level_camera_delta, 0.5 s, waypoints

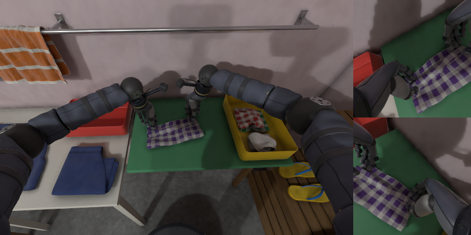R 65 555 465, 0 87 -49, -32 46 83, 19, tips 15 30 124, 21 64 125, 4 64 125, -12 65 121, -28 66 109. L -97 555 419, 23 87 -43, 11 -46 -88, 18, tips 15 -30 125, 21 -63 125, 4 -64 125, -13 -64 121, -28 -66 110. Base. Head 0 50. Camera 1416, 0 77 64, 100 0 0

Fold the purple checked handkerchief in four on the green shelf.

R498484506503500501513t500494500i500506500m500507500r500507500l500506500 L498484507503499501511t500507500i500492500m500493500r500493500l500492500 B500500500 E501500
